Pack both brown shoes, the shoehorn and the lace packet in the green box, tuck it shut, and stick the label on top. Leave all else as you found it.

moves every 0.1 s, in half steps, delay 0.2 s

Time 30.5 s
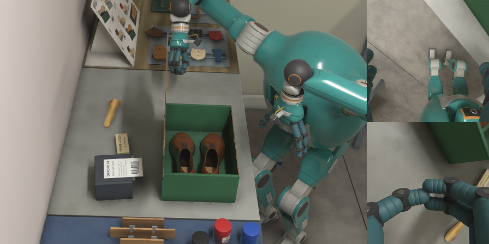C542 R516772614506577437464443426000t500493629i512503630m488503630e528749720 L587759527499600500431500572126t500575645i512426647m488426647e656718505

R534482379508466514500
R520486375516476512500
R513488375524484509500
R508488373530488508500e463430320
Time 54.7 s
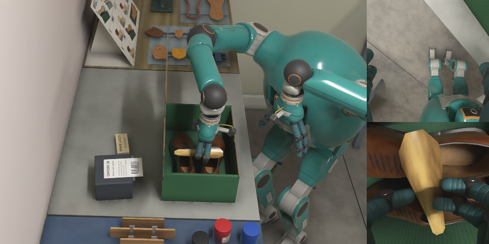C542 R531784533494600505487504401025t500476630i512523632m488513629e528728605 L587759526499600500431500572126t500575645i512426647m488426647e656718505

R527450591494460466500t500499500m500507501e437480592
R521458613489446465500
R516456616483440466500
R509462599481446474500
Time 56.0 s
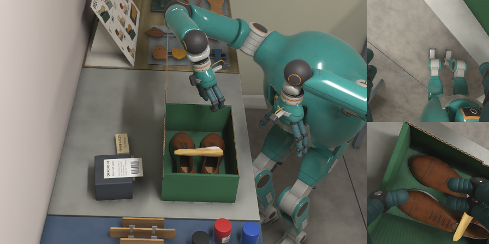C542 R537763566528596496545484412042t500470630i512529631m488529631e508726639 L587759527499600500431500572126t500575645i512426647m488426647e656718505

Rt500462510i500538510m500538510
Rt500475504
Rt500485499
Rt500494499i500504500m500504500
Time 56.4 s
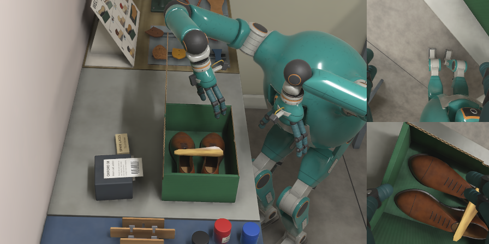C542 R537763566528596496545484412103t500441646i512561647m488561647e508726639 L587759526499600500431500572126t500575645i512426647m488426647e656718505

hold
R500500504497498499500t500504500i500496500m500496500
R497506527491486501500t500512500i500488500m500488500
R490516554480472502500t500512500e480514574
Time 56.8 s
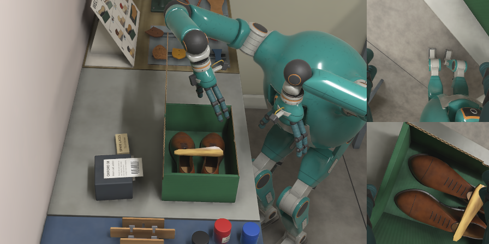C542 R537763566528596496545483412126t500425646i512574647m488574647e508726639 L587759526499600500431500572126t500575645i512426647m488426647e656718505

R481526583471458505500t500510499i500490499m500490499e476524615
R472532604466448508500t500507499i500490499m500490499e482536642
R464534611463444512500t500505500i500489500m500489500e498540653
R456538608465442516500t500505500i500488500m500488500e518536656
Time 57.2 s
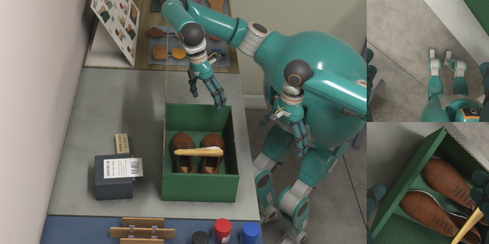C542 R533768583526595484569470435102t500440645i512559647m488559647e503732663 L587759527499600500431499572126t500575645i512426647m488426647e656718505

R443538602470444520500t500506500i500489500m500489500
R430538591475446524500t500507500i500495500m500495500
R413536573483450526500t500508500i500496500m500495500
R399534553490456527500t500508500
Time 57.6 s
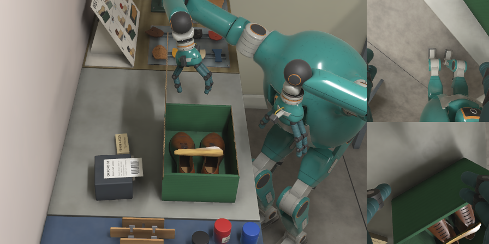C542 R520776605521593471593471477083t500446646i512546647m488546646e510739695 L587759527499600500431499572126t500575645i512426647m488426647e656718505

R390532529496464525500t500499500i500496500m500496500
R383530505500468523500t500499500i500498500m500499500
R386524471501474522500t500503500i500499500
R396516440501480518500t500504500i500498500m500498500e457506421
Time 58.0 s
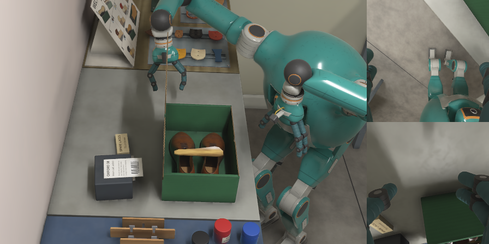C542 R500783612513595471599487503076t500451646i512544647m488544647e513740701 L587759527499600500431499572126t500575645i512426647m488426647e656718505

R416508410503486512500i500501500m500501500
R436500394501490509500t500502500i500498500m500498500
R452496385i500501500m500501500
R461492380498500501500e478500370
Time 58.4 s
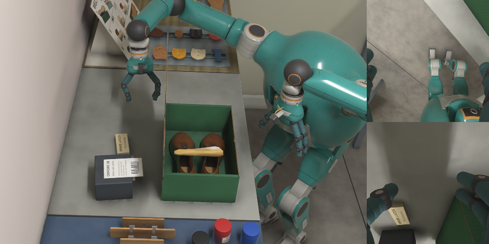C542 R479786598507596473599497517072t500454646i512543647m488543647e504742685 L587759527499600500431500572126t500575645i512426647m488426647e656718505

R466490377
R467492383
R474502402
R483510431499502498500
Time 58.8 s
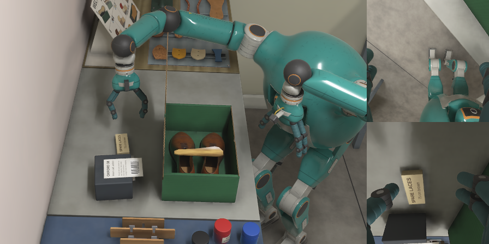C542 R469784570507596473598498518072t500455646i512544647m488544647e500744650 L587759526499600500431500572126t500575645i512426647m488426647e656719505

R491506461
R499502487498500501500
R501498497
hold
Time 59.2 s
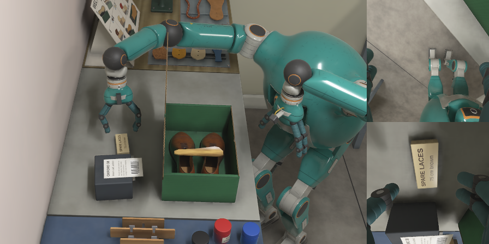C542 R466786561508596473598497518072t500455646i512544647m488544647e502745638 L587759526499600500431500572126t500575645i512426647m488426647e656719505

hold
hold
hold
R501534495504500502500t500505500i500495500m500495500
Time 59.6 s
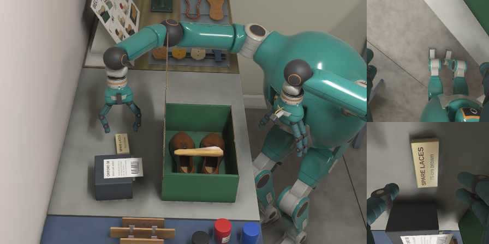C542 R466786561508596472598497518072t500455646i512544647m488544647e502745638 L587759526499600500431500572126t500575645i512426647m488426647e656719505

R503568489506500503500
R503574489505500501500t500505500i500495500m500495500e497526490
R500556493t500505500i500495500m500495500e497518495
R501530497t500505500i500495500m500495500
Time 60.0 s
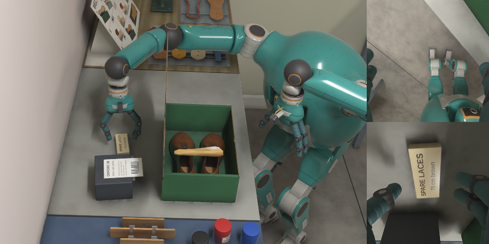C542 R467797559506597476598498517064t500459646i512540647m488539647e501750637 L587759526499600500431500572126t500575645i512426647m488426647e656718505

R503512501t500505500i500495500m500495500
R500504500t500505500i500495500m500495500
Rt500505500i500495500m500495500
Rt500505500m500495500
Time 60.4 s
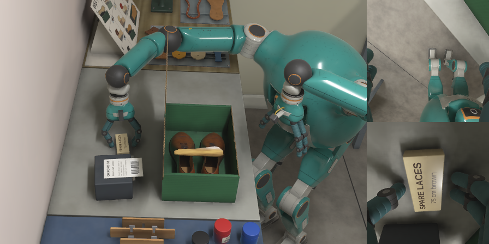C542 R467801559506597476598498518054t500464646i512536646m488534647e501751637 L587759527499600500431500572126t500575645i512426647m488426647e656718505

Rt500505500m500495500
Rt500505500i500495500m500495500
Rt500505500m500495500
Rt500506500m500495500
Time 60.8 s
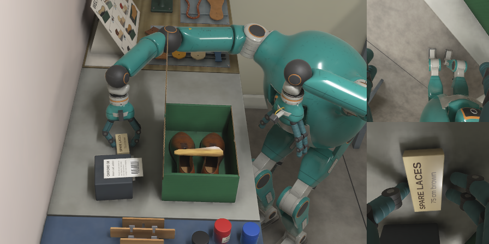C542 R467801559507597476598498517045t500470646i512535646m488529647e501751637 L587759527499600500431499572126t500575645i512426647m488426647e656718505

Rt500506500i500500501m500495500
Rt500503499i500498500m500498499
Rt500505498i500495499m500495498
Rt500508497i500492499m500492498
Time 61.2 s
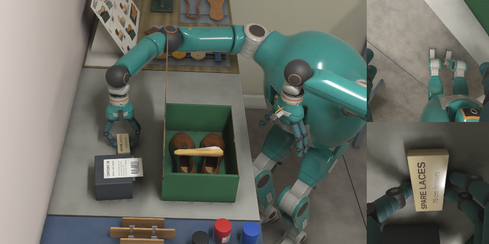C542 R467800559507597476598498517040t500474646i512534646m488527647e501751637 L587759527499600500431499572126t500575645i512426647m488426647e656718505

hold
Rt500508498m500490498
R497498499i500497500m500489498
R495474499t500508498
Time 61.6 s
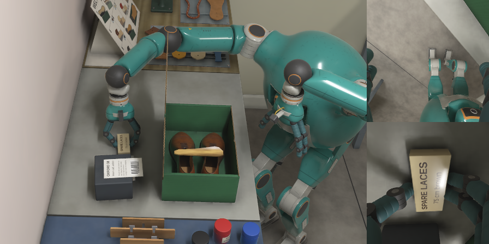C542 R467801559507597476598498517036t500475645i512530646m488527647e501751637 L587759527499600500431499572126t500575645i512426647m488426647e656718505

R496450500498502501500t500507498i500499500m500490498
R514448520491508501500t500505499i500500501m500492498
R532460544483514498500
R544478560477518497500t500506499m500491498e486488633
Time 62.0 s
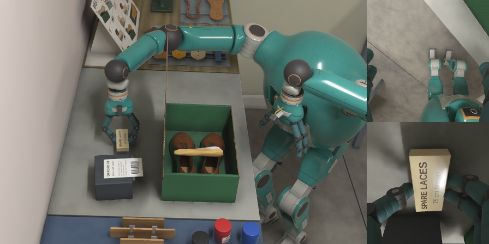C542 R468793560505596473599499515036t500475645i512529646m488527647e501748640 L587759526499600500431499572126t500575645i512426647m488426647e656718505

R550492559474520494500i500497499e498494637
R540500542481514495500t500508498i500496499
Rm500490498
Rt500507498i500498500m500491498
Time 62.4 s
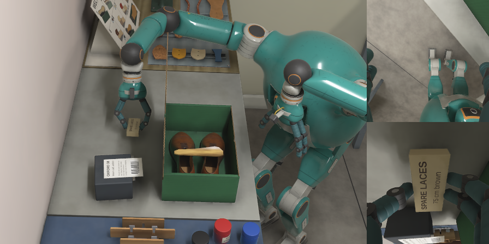C542 R476790571503591458600498503036t500475646i512529646m488527647e499746662 L587759527499600500431499572126t500575645i512426647m488426647e656718505

Rt500505498i500499500m500492498
hold
R501500502 B501502494
B503507482
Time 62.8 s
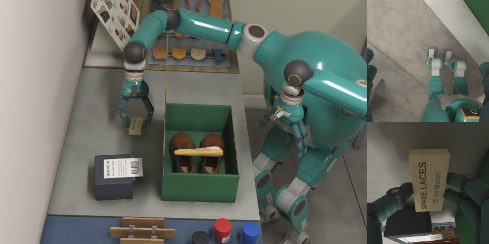C542 R477790571503590457600497502036t500474645i512529646m488527647e499746666 L587759526499600500431500572126t500575645i512426647m488426647e656718505

B505512468
B507517455
B510521444
B512525436
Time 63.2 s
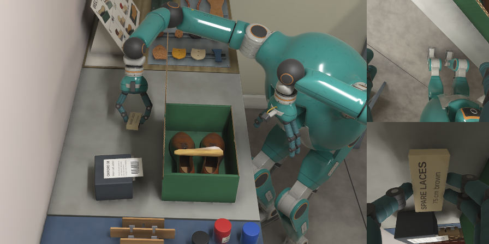C542 R474790581500590456600497494036t500474645i512529646m488526647e505746674 L580759527500600500438500578126t500575645i512426647m488426647e646718499

B513527430
B513527428
B513526428
B512525432
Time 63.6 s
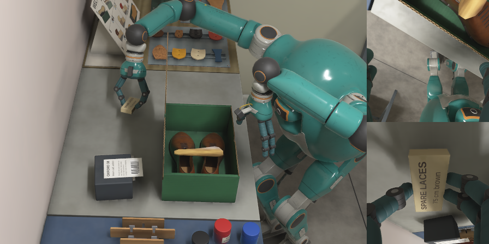C542 R470790600492590457597497476036t500474645i512529646m488526647e515746684 L564759528500600500453500588126t500575645i512426647m488426647e628718490

B510523439
B509519448
B507515460
B505510473
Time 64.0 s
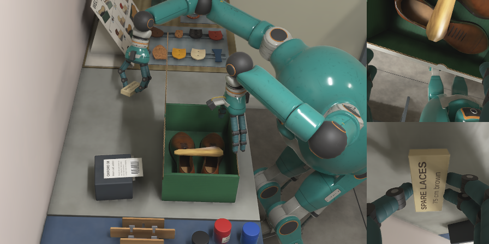C542 R471790625483590460589497455036t500474645i512529646m488526647e535746699 L547759533500600500473499596126t500575645i512426647m488426647e597718482

B502505487
hold
hold
hold
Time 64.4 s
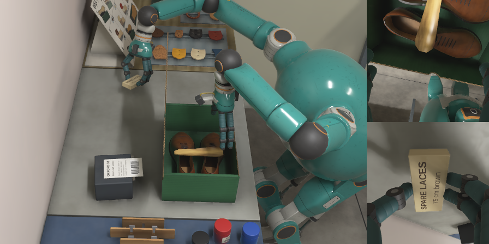C542 R471790630481590461587497450036t500474645i512529646m488526647e540746701 L542759535500600500478500598126t500575645i512426647m488426647e590718481

hold
hold
hold
R525492488500506496500 L494494485501508502500t500498500i500502500m500502500
R554484474502514492500 L485488467503516505500t500490500i500510500m500510500
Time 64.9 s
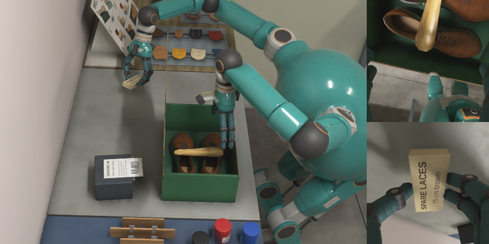C542 R471790630481590461587497451036t500474645i512529646m488526647e539746701 L543759535500600500478500598126t500575645i512426647m488426647e591718481

R583472459504522486500 L479482447505524509500t500488500i500512500m500512500
R600466449504528484500 L472478435504530511500t500489500i500511500m500511500
R605462442504530484500 L469478430504534511500t500492500i500511500m500511500
R604458436503530485500t500507499m500491498e497462479 L468476428503536512500t500493500i500511500m500511500
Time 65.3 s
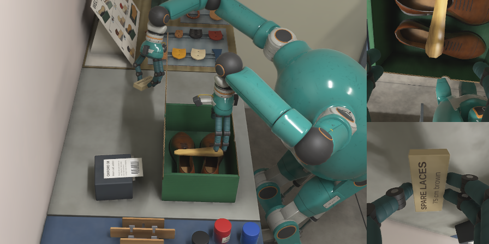C542 R485785624483592465580492440036t500474645i512529646m488526647e541744702 L539756527495600503492496600111t500565646i512436647m488436647e593720478

R597452432502530487500t500508498i500498499 L470476427501536513500t500494500i500511500m500511500
R593446428503532489500i500497499m500490497 L469474426502536515500t500494500i500511500m500511500
R582446418502532492500t500509498m500489497 L469476426502536515500t500494500i500511500m500511500e515506489
R569448407503530494500 L468476428499536514500t500493500i500511500m500511500e512502493
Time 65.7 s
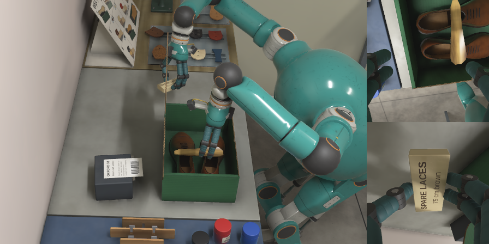C542 R510774608485595471560486421036t500475645i512528646m488526647e539734695 L531750509486599509523495597089t500556646i512450647m488450647e598725473

R555458395504528495500 L468474428498536517500t500492500i500511500m500511500
R542470384504528495500e476456375 L469476426498534517500t500491500i500512500m500512500
R530484376503526498500t500507498i500498500m500491498e488460366 L469478426497534518500t500491500i500510500m500510500
R521490372504524500500t500506498i500499500m500492498e498468360 L470476427497534518500t500491500i500505500m500505500
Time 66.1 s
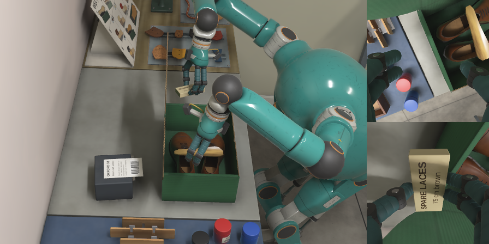C542 R523765585483596478541487410035t500475646i512528646m488526647e534724671 L524744493477596513548499588067t500547646i512463647m488463647e600726472

R514494372504522500500m500491498e508478357 L470476432496532516500t500491500i500504500m500504500
R509500372504520500500t500508498i500498500e518488358 L474480439496530516500t500489500
R507504371504518500500t500509498i500497500m500490498e531496357 L479484452496524514500t500495499i500507499m500507499
R504506375505518501500 L485490467496516509500t500497500i500501500m500501500
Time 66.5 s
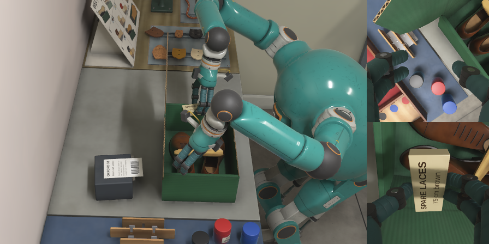C542 R527764557480597486525491404036t500474645i512529646m488526647e536718639 L518739478469593518568509573050t500537646i512469647m488469647e597726473

R504506387504516502500m500489497 L493494483496508505500t500497500
R501508398502514503500i500497499 Li500498500m500498500
R502514407502512503500
R503524417501510502500
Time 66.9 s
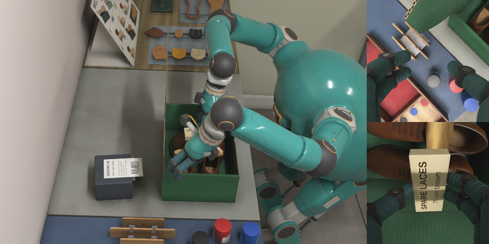C542 R528765535479597492513494401035t500475646i512528646m488526647e543720616 L516737473466592519572513568044t500533646i512471647m488471647e596726474

R502538439501508502500
R499554475
R497558502t500507498i500499500m500490498e476510511
R497544506t500506498m500491498e476504518 L498500501
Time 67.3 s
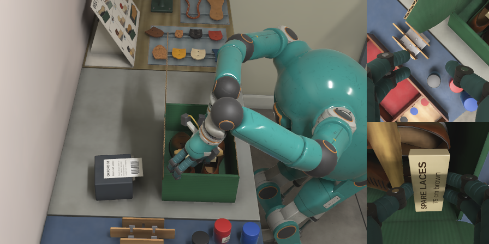C542 R529773519477597495506497400035t500475646i512528646m488526647e556730594 L516737473466592518572513568043t500531646i512470647m488470647e596726474

R499528503
Ri500499500
hold
hold
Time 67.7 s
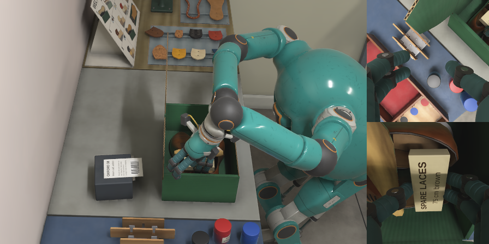C542 R528780520477597495506496400036t500474646i512529646m488526647e553731597 L516737473466592518572513568043t500531646i512470647m488470647e596726474

Rt500504499m500495499 L504500502497502506500
Rt500501500i500499500m500499500 L507502505495504512500
R500498500t500499500i500501500m500501500 L511502507494506517500
Rt500497500i500503500m500502500 L512498509490506519500
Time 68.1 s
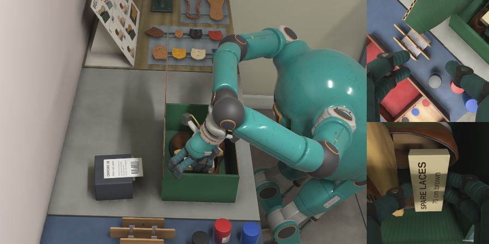C542 R528780520477597494506496400036t500474645i512529646m488526647e553731597 L516738474463591517573517567043t500531646i512470647m488470647e597726473

Rt500496500i500504500m500504500 L506494506489508518500
R499496503t500494500i500505500m500505500 L498492504492510514500
R497472515500492504500i500502500m500504500 L488490500496510509500
R495446535500484507500i500500501 L482488497499510505500
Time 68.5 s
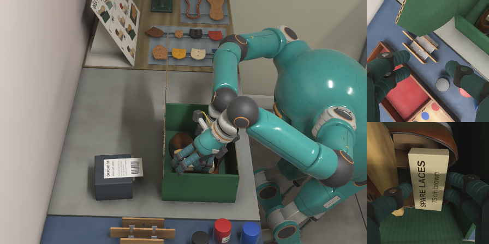C542 R528780520477597495506496400044t500470646i512532646m488530647e553731597 L517737475451586513573532560043t500531646i512470647m488470647e606729468

R493432564500474512500i500499500 L474484494498510501500
R492430586500466516500e460436606 L469482490501512497500
R491428597502462520500e468436617 L463480491501512495500
R492430602504460523500e469456619 L462480490503512494500
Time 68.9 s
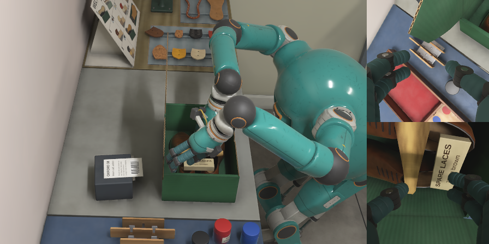C542 R526766533469595489525497403048t500467646i512532647m488532647e545720613 L512733473452586517577533554043t500531646i512470647m488470647e600727471

R493430603505458525500e470476616 L463486491503510494500
R491434604507460524500 L468496493501508495500
R489436605509460523500 L477504497501504497500
R488434604510460522500 L486508499500502500500
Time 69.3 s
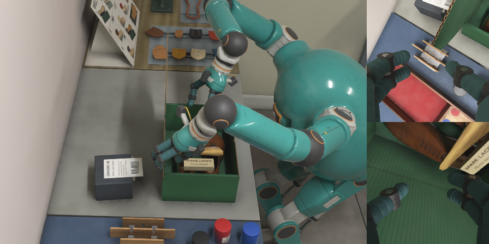C542 R524750556457588480553507416048t500467646i512532646m488532647e539713640 L504730472457588523583528548043t500531646i512470647m488470647e585722482

R484434601514462520500 L493508500
R478434603516460516500e515494602 L497504499
R473436601519460505500
R465434599521460497500 L500500500
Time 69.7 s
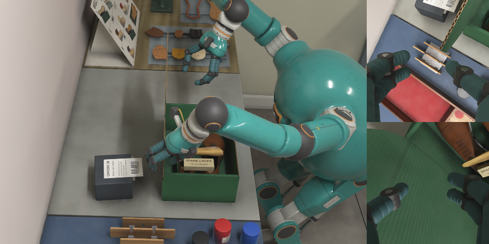C542 R520736578450583473574524437048t500467646i512532646m488532647e540711665 L502732472458588523584528547043t500531646i512470647m488470647e583723483

R451442584521462484500
R438450568522464471500e498500492
R438470549521466469500e496492470
R450492533516472475500e493498467
